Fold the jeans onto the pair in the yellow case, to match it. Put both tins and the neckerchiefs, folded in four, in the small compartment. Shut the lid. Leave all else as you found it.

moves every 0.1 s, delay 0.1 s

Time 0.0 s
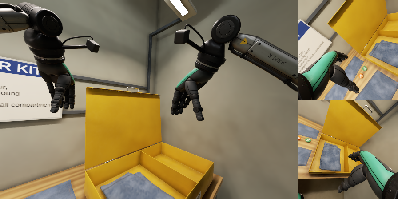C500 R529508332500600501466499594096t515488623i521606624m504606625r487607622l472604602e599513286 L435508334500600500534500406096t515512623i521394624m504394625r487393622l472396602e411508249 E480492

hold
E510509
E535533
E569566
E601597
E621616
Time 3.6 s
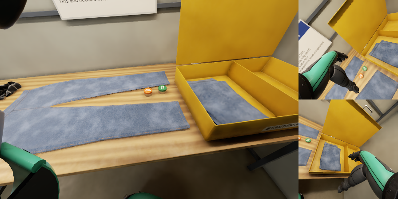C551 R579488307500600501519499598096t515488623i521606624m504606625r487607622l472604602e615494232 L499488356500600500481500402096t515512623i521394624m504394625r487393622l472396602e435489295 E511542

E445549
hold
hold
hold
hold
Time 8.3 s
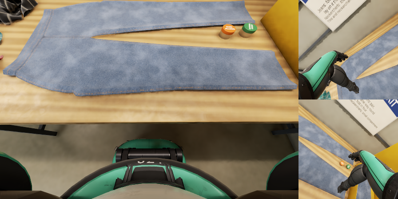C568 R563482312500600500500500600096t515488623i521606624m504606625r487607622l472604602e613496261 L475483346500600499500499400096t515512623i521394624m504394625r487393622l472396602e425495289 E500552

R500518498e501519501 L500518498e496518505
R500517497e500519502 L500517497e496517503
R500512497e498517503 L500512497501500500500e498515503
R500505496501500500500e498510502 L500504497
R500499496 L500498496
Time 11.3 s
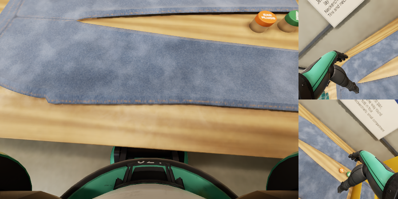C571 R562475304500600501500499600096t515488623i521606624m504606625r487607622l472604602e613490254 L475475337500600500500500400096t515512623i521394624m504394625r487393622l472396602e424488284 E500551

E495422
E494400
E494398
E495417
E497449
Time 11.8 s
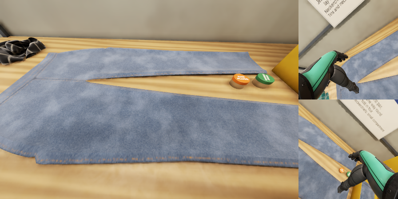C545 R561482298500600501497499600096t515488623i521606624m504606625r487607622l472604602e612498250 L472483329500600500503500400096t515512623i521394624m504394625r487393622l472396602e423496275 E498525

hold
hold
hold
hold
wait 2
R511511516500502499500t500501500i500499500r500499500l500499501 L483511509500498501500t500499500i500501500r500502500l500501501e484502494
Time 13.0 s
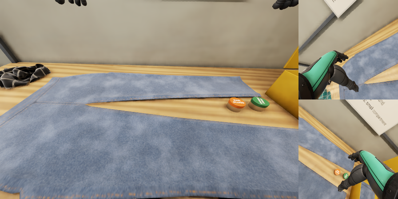C540 R573498316502600500504500600095t515492624i521600626m504603625r488603622l472600605e617508250 L452498339498600499511500401095t515508624i521400626m504397625r488397622l472400605e407502268 E498520

R524527534500504498500t500503501i500502499r500498500l500501500 L464526519500496501500t500497501i500498499r500502500l500499500
R522527534500504498500t500510502i500499500m500497500r500496500l499500500 L465526519500496501500t500490502i500501500m500503500r500503500l499500500
R521526532501504499500t500502500i500501499m500496500r500497500 L466526519500496501500t500498500i500499499m500504500
R521525531501504499500t500501499m500495500r500497500l500498501 L468525518500496502500t500499499m500505500r500503500l500502501
R521525530500505498500i500504498r500498500l500499500 L469525517500496502500i500496498l500501500
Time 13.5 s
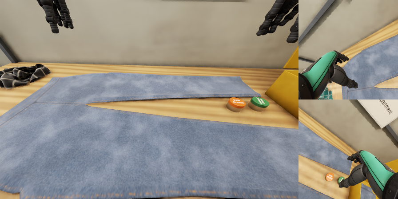C540 R585512334504600499511500599084t515498625i521595627m504598625r488599622l472599605e618513252 L433512349496600499518499402084t515502625i521405627m504402625r488401622l472401605e400511266 E498520

R520525530500505498500t500501499i500504498m500497500r500497500l501499501 L470525518500496501500t500499499i500496498m500503500r500503500l501501500
R519525529501504499500i500504498 L471525517500495501500e493508497
R518525528501504499500t500503500i500501498m500497500r500497500l500497501e497503507 L472524516500495501500t500497500i500499498m500503500r500503500l500502501
R518525527500504498500t500509501i500504499 L473523515500496502500t500491501i500496499
R517524527501504498500t500503500i500506498m500498500r500498500l500502499 L475524516500496502500t500497500i501494498m500502500r500502500l500504502
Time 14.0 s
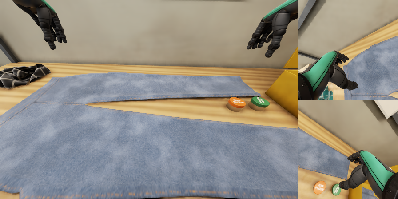C540 R596525349506600498519501598079t515501624i521596626m504594625r488595622l472595607e616516257 L417525358494600497526499403079t515499624i521404626m504406625r488405621l472404606e397516266 E498520

R516525526501504499500i500500499m500498500r500498500l500500501 L476525515500496501500i500500499m500502500r500503500
R516524526500505499500t500499500i500494499m500497500r500497500l500497502 L478524515500496501500t500500499i500506499m500503500r500504500l500503501
R515523525500505499500t500503500i500498500m500499500l500496502 L479523514501496502500t500497500i500502500m500501500r500502500l500501501
R514523524501504498500t500513500i500498501m500497500r500498500l500497501 L480523513501496502500t500488500i500502501m500504500r500502500l500501501
R513524522501502499500t500501500i501496500m500498500r500498500 L480524513t499500500i500504500m500502500
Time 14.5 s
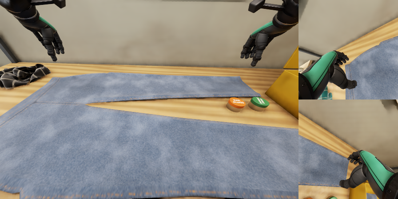C540 R604538363508600497527501596072t515507625i521596626m504591625r488591622l472593608e611519263 L405538366492600497533500406072t515493624i521404626m504409625r488409621l472407608e397521267 E498520

R513523522t500498500i500497500m500498500l500498501 L482523514500499500500t500502500i500503500m500502500r500502500l500502501
R512523522i500499499m500499500 L484523514t500505500i500501499
R512523521t500498500i500497500m500499500r500499500 L485522515i500503499m500501500
R511522519 L487522515
R511521518t500503500i500499500m500499500r500498500l500499500 L488521515t500495500i500501500m500501500r500501500l500501500
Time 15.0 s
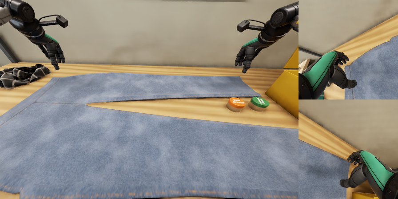C540 R611551375508600497528501596070t515505625i521590626m504589625r488590622l472591609e605522270 L397551374492600496534499406069t515495624i521411625m504411625r488410621l472409609e401525271 E498520

R510522518t500510500i500498500m500497500r500499500 L489521515t500499500i500501500
R509522518t500499500i500501500m500499500r500499500 L490521515i500502500r500502500
R509521517t500503500i500497500m500498500 L492522515m500501500
R508519515t500496500i500498500m499500500 L493519514
R505512509m499500500 L496512509
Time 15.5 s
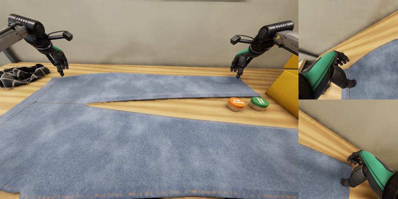C540 R616563384508600497528501596063t515509625i521588626m504587625r488588622l472590609e595526279 L392563382492600496534499406066t515494624i521412625m504412625r488412621l472410609e410528278 E498520

Rm500501500
Rm501500500
hold
hold
hold
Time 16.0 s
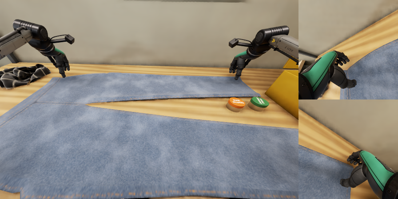C540 R617564385508600498528500596065t515507625i521587626m504587625r488588622l472590609e594527280 L392564383492600497534500406066t515494624i521413625m504412625r488412621l472410609e412528279 E498520

R500502502t500497500i500502500m500502500r500502500l501500500 L499502501t500501500i500499500m500499500r500499500l500499500
R500503503500499500500t500496500i500504500m500504500r500503500l501501500 L499504501t500502500i500498500r500498500l501500500
R498505503500498500500t500495500i500504500m500504500r500504500l501502500e493496504 L500505501l501500500
R499505502500498500500i500503500m500503500l500503499e495493502 L500506501t500502500i500498500m500498500r500498500l500498499
R501503501t500496500i500504500m500504500r500504500l499504498e497495499 L500506501l500498499
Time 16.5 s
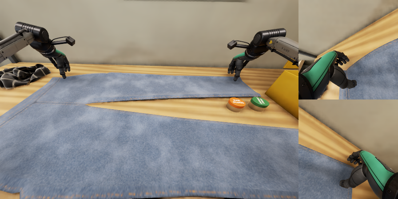C540 R616566386508600498526500597074t515502625i521591626m504591625r488592622l473591608e591526281 L391566384492600497534500406070t515495624i521411625m504411625r488410621l473409608e413529279 E498520

R500504500500499500500 L500506501l500499500
R500506500 L500506500t500501500l500499500
R500507500 L500506500
R501506500 L499507499
R501506500 L500506500
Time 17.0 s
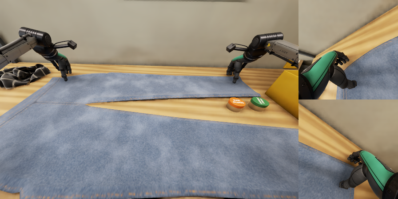C540 R617569387508600498525500597080t515499625i521594626m504594625r488595622l473592608e591526282 L391570384492600497534500406072t515497624i521410625m504410625r488410621l473407608e413531279 E498520

R500507500 L500507500
R500507500 L501506500
L500504499
hold
R501505500
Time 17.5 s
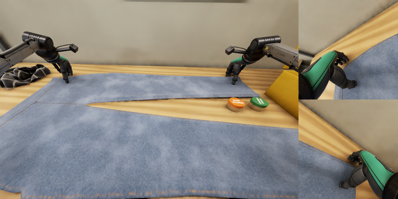C540 R617571387508600498525500597080t514499625i521595626m504594625r488595622l473592608e591527282 L391572384492600497534500406071t515496624i521410625m504410625r488410621l473407608e412532279 E498520

hold
Rt501501500i500498500m500497500r500497500l500501500 Lt500498500i500503500m500503500r500502500l500502501
R501504500t501502500i500499500m500499500r500495500l500499500 Lt500496500i500504500m500501500r500506500l500507501
Rt501512501i500494501m500497500r500495500 L500502501t500498500m500502500r500502500l500502501
R501503500t501524500i500488501m500494500r500496500l500498501 Lt500497500i500502500r500505500l500504500
Rt502536497i500481500m500490499 Lt501487500i500507500m500504500r500505500l500504500
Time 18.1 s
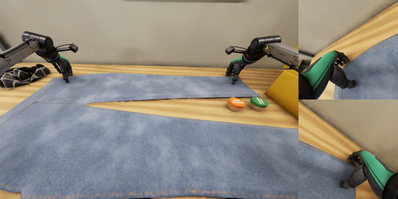C540 R617570387508600498525500597071t515505625i521591626m504591625r488590622l473591608e591527282 L391572384492600497534499406067t515495624i521414625m504412625r488414621l472410609e412532279 E498520

Rt502533495i500482499m500491499r500497500l500498501 Lt500498500i500502500m500502500r500501500l500502500
R501504501t501525494i500484498m500488499r500493500l500493501 Lt500494500i500503500r500502500l499501499
Rt500512496i500487498m500486499r500488500l500488500 Lt500484499i500507500m500504500r500504500l499501498
Rt499496501i500492499m500489500r500484500l500485500 Lt500498500i500501500m500501500r500502500l499497498
Rt499492503m500493500r500485500l500486499 Lt501488500i500506500m500504500r500504500l500502498
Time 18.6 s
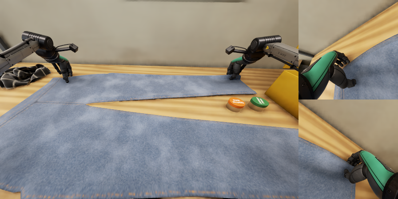C540 R617571387508600498525500597018t517538620i521569624m504572624r488577622l473578609e591527282 L392572384492600496534499406055t515489624i521421625m504416625r488419622l473419610e412532279 E498520

Rt499491503r500489500l500490500 Lt500499500i500497500m500502500r500498500l500497499
R500502499t499493502i500501501m500500501r500496500l500496500 Li501500500m499500500r500501500l500502500
Rt499488502i500506501m500506501r499506500l500506501 Lt500491500i500503500m500502500r500504500l500504500
Rt499482502i500512501m500512501r500514500l500512500 Lt501483498i500509499m500504499
Rt499481501i500513500m500512500r500515500l500514500 Lt501478497i500510499m500505499
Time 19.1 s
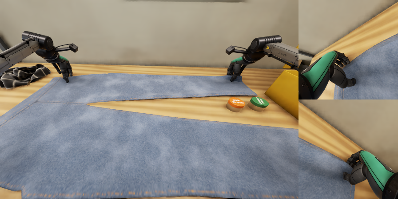C540 R617570387508600498525500597035t515525624i521574625m504575625r487574622l473576610e592527282 L391572384492600496534499406048t515485624i521425625m504419625r488423622l473421609e412532279 E498520

Rt500483501i500511500l500510499 Lt500499500i500501500m500502500r500499500l500499500
Rt500487500i501508500 Lt500497500i500502500m500503500r500504500l500504500
Rt501490500 Lt500496500i500503500m500504500r500507500l500507500
Lt500497500i500503500m500503500
Rt501501500i500499500m500498500r500497500l500498500 Lt500498500i500501500
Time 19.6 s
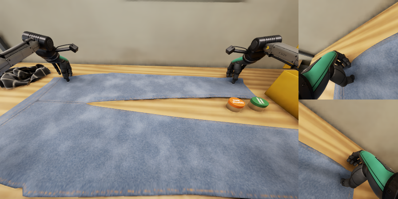C540 R617570387508600498525500597062t515507624i521585625m504583625r488584622l473585609e592527282 L391572384492600497534500406035t515478624i521431625m504425625r488430622l473428609e412532279 E498520

Rt500506500i500498500m500499500r500495500l500495500 Lt500501500i500498500r500499500l500499500
Rt501517499i500493500m500497500 Lt500503500i500495500m500498500r500495500l500494500
Rt502528496i500487499m500495499 Lt500505501i500493501r500492500l500492500
Rt502530495i499484499m500492499r500498500l500498500 Lt500505501i500494501
R500503500t500492501i500502500m500501500r500502500l500502500 Lt500505501l500497500
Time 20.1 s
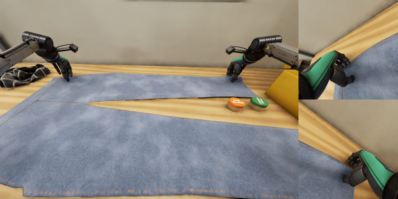C540 R617571387508600498525500597029t516532621i521574625m504577624r488579622l473580609e592527281 L391572384492600497534500406042t515481624i521425625m504423625r488423622l473421609e412532279 E498520

Rt499478503l500503500 Lt500505500i500497500
Rt499478503i501511501
Rt500486501 Lt500504500
Rt500491500i500501500
Rt500499500i500498500m500498500r500498500l500497500 Lt500499500i500502500m500502500r500502500l500502500
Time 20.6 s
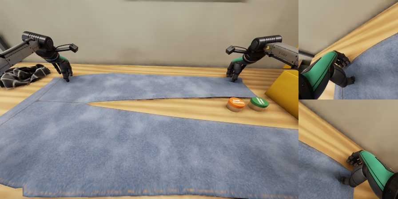C540 R617570386508600498525500597054t515512624i521581625m504581625r488581622l472583609e592527281 L391572384492600497534500406046t515484624i521422625m504423625r488422622l473420609e412532279 E498520

Rt500506500m499500500r500495500l500495500 Lt500495500m500501500r500505500l500505500
Rt501516499i500494500m500498500 Lt501488499i500506500m500502500l500505500
Rt502525496i500489499m500496499 Lt502480496i500510498m500504499r500504500l500504500
Rt502526494i499487498m500494499r500498500l500498500 Lt501485498i500508499r500503500l500503500
R500503500t500491501i500502500m500500501r500502500l500502500 Lt500496500i500502500m500502500r500504500l500504500
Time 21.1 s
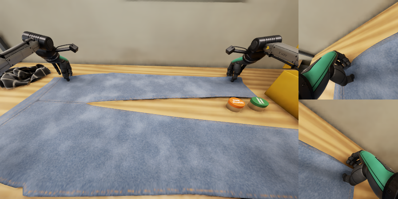C540 R617571387508600498525500597026t516533621i521572624m504576624r488576622l472578609e592527281 L391572384492600497534500406027t516472623i521431624m504427624r488428622l472426609e412532279 E498520

Rt499480503i500507501 Lt499502501m500501501r500505500l500504500
Rt499480504i501510502 Lm500501501l500504500
Rt500488501i500507501 Lr500503500l500503500
Rt500492501 Lt499502500m500502500
Rt500499500i500499500m500497500r500498500l500498500 Lm500501500
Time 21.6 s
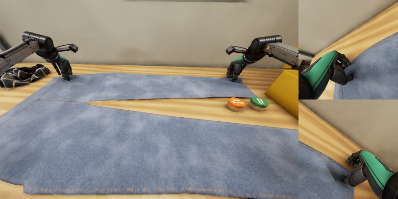C540 R617570386508600498525500597048t515515624i521579626m504578626r488578622l472580609e592527281 L392572384492600497534500406028t516473624i521430625m504429625r488433622l472432609e412532279 E498520

Rt501507500i500497500m500498500r500494500l500494500 Lt499503500r500499500l500499500
Rt501515498i500493499m500497499 Lt499504500i500498500m500499500r500496500l500495500
Rt502522496i500489498m500496499 L499502500t499505501i500497500m500498500r500494500l500493500
Rt501517497m500496499r500498500l500498500 Lt500502501i500499500m500499500r500498500l500498500
R500503500t501512497i500492499m500495499r500497500l500497500 Li500499501
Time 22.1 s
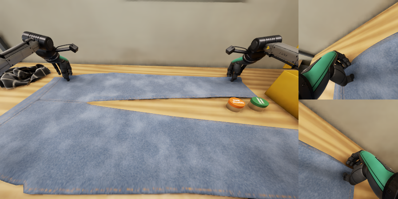C540 R617571386508600498525500597023t516534622i521570624m504573625r488572622l472574609e592527281 L391572384492600497534500406033t515476624i521428625m504428625r488429622l472426609e412532279 E498520

Rt499485503i500503502m500500501r500501500l500501500 Lt500496500i500502500m500502500r500504500l500505500
Rt499480504i500505502m500501501 Lt500491498i500505499m500503499r500504500
Rt499478504i501507502 Lt500490498i500506499m500504499l500503500
Rt500485501i501506501 Lt500494499i500503500m500502500r500502500l500502500
Rt500489500 Lt500498500r500502500l500502500
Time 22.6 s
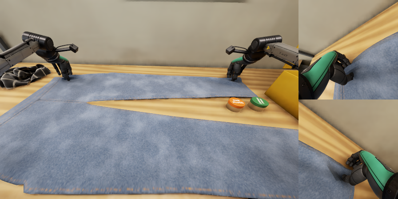C540 R617570386508600498525500597040t514518625i521573626m504572625r488573622l472575609e592527281 L392572384492600497534500406023t516471623i521433625m504431624r488433622l472432609e412532279 E498520

Lt500499500i500499500r500502500l500502500
Rt500504500i500497500m500499500r500496500l500495500 Lt500497500i500501500m500502500r500502500l500502500
Rt501518498i499492498m500497499r500494500l500494500
Rt502530494i499486497m500494498
Rt504536489i499482495m500492497r500497500l500497500 Lt499498500r500502500l501502500
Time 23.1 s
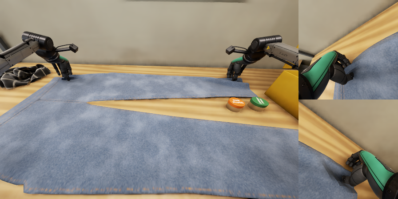C540 R617571386508600498525500597024t515528623i521566624m504569624r488568622l472570609e592527281 L391572384492600497534500406022t516471624i521434625m504433625r488436622l472434609e412532279 E498520

Rt503522493i500488497m500493499r500496500l500496500 Lt499499500
Rt499481505i501511503m500503502r500504500l500504500
Rt498476507m500503503r500502500l500502500 Lt500497499m500501500
Rt498475506i501513504 Lt500493499i500503500m500502500
Rt499483503i501508502 Lt500492498
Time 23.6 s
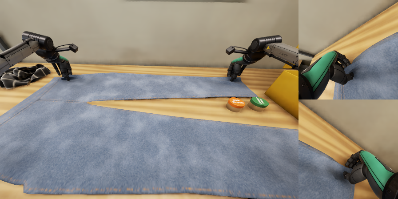C540 R617570386508600498525500597028t515526624i521569626m504568626r488569622l472570609e592527281 L392572384492600497534500406021t516471624i521435625m504434625r488437622l473436609e412532279 E498520

Lm500502500r500501500l500501500
R500504500t500501500i500499499m500499499r500497500l501497500 Lt500491498i500503499m500503500r500502500l500502500
Rt501512498i499494499m500498499r500493500l501493500 Lt500487496i500506498m500504499
Rt502519496i499490498m500497499r500493500 Lr499502500
Rt502524494i499488497m500496499l500496500 Lt500490497l500501500
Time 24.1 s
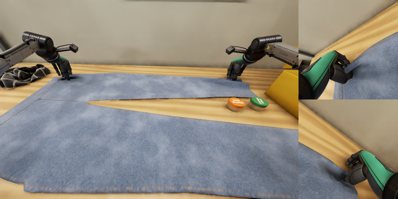C540 R617570386508600498525500597023t515528624i521565625m504566625r488563622l473564609e593527281 L392572384492600497534500406009t516463622i521441623m504438624r488439622l473438609e412532279 E498520

Rt502522494i500490497m500495499 Lt500495499i500501500
Rt501506498i500497499m500498499l500499500 Lt500497500i500500501r500501500
Rt500498501i500500501m500499500r500498500l500498500 Li500499501m500500501l500501500
Rt499494502i500501501 Lt500499500r500502500l500502500
Rt499494502i500502501m500501501l500498500 Lt499500500
Rt500500501i500499500m500499500r500498500 Lt500496499i500501500m500501500r500502500
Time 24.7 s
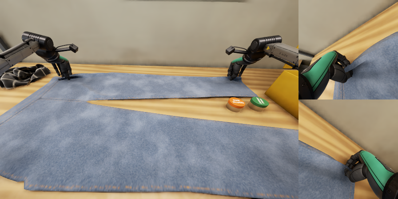C540 R617571386508600498525500597006t516539622i521559624m504562624r488559622l473561609e593527281 L391572384492600497534500406009t516464623i521440624m504439625r487441622l473440609e412532279 E498520

Rl500499500 Ll500501500
Rt501509497i500496499m500497499l500499500 Lt500489496i500505498m500503499
Rt502517493i500490497m500494498r500499500l500498500 Lt501480492i499510497m500505498r500501500
R500502500t503522490i499488496m500493498r500498500 Lt502474488i499513495m500507497
Rt503521490i499487495m500494498 Lt503474488i499513495r500501500l500501500
Rt503521489i499486494m500495498r500498500l500499500 Li500513495m500506498r500502500
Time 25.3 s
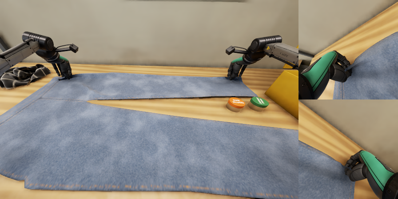C540 R616571386508600498525500597000t516544621i520558624m504557623r488556622l473559609e593527281 L392572384492600497534500406001t515458622i520442624m504442623r487443622l473441609e412532279 E498520

Rt503522489i500485494m500494498r500498500l500498500 L499501500t504476488i500514495l500502500
Lt504476488m501507498r500502500
Ri500484494l500498500 Lt504475488i499515494l500502500
Rt503523488i499483494m501495498r500499500 Li499516494r500502500
Rm501495498r500499500l500498500 Lm500507497
Rr500498500 Lt503474487m500508497r500502499l500501500
Rt502523488i498483493m500494498 Li498517493l500501500
hold
Rt502524488 Lm500508497r500501500l500501500
Ri497482493l500499500
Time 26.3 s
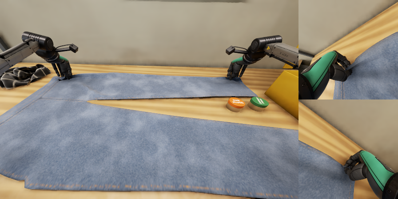C540 R616570386508600498525500597000t517545622i523557625m504554623r488552622l472554609e593527281 L391572384492600497534500406000t515458622i521442625m504444624r487446622l472445609e412532279 E498520

hold
Rt502524487r500499500 Lt504473486
R501500500m501494498l500499500 L499499500
R501496499t503525487i498481492 L499495499
R501492499r500499500 L499492498
R501488498m500493497 L499490498i499518493r500501500
R500486497t502525487r500499500l500499500 L499490497
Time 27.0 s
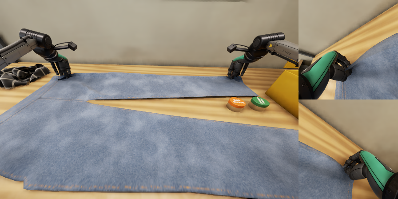C540 R617567385508600498525500597000t518546622i525557626m504553624r488551622l472553609e593525280 L391569383492600497534500406000t515458622i521442625m504444624r487447622l472445609e411531278 E498520

R500486497 L500490497
R500486498i494481492r500499500 L499489497m500508497r500501500l500501500
R500485498 L499489497e496492496
R500483497502500499500 L499488496502500501500
R500481496505500499500t503525486i499479491 L499488495504500501500t503472486m501508496r501501500
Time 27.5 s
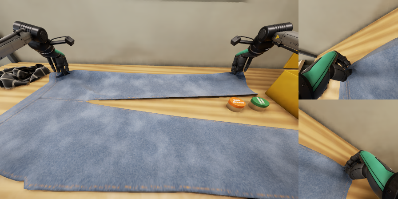C540 R616560384509600499525499597000t516547622i519558626m503551623r488550622l472552609e595521278 L391564382491600498534501406000t516458622i522442625m503444625r487447622l472446609e408528276 E498520

R500480494506500499500 L500487495504500501500
R500479493506500498500 L500487494504500501500i498518492
R500478494505500498500 L499487494504500502500i498519492
R499476494505500499500 L498487494505500502500l500501500
R498474493506500499500l500499500 L499486493505500501500m501509496r500501499
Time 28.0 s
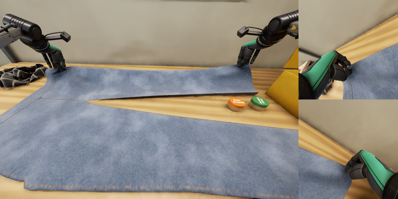C540 R616548382512599509524488596000t517547622i517560626m503551623r488550622l472552609e604517270 L391557380488599506533510406000t516458623i523442626m504444625r488448622l472447609e399528270 E498520

R499473491506500499500 L500485492504500501500
R499471491506500499500m501495498 L499484492504499501500
R499470491506500499500 L499484492505500501500
R498469491505500498500 L499484491505500502500
R498469491505500498500 L499484491504500502500
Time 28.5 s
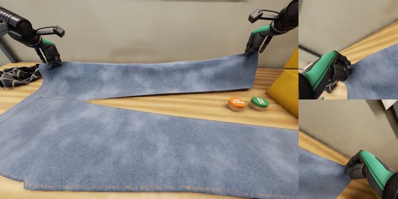C540 R615533377514597519524478594000t517547622i517559626m503551623r488550622l472551609e610513263 L391550376485598514533518407000t517458623i523442626m504444625r488449621l472447609e393527264 E498520

R499478494504500499500 L500488495503500501500
L500495498
hold
hold
hold
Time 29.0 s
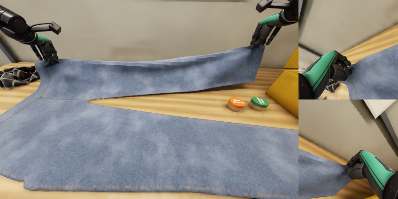C540 R614528376515596523524474594000t517547622i517559626m504551623r488550622l472551609e611512261 L391547375485597517533521408000t517458623i523442626m504444625r488449621l472447609e392527262 E498520

hold
hold
hold
hold
hold
hold
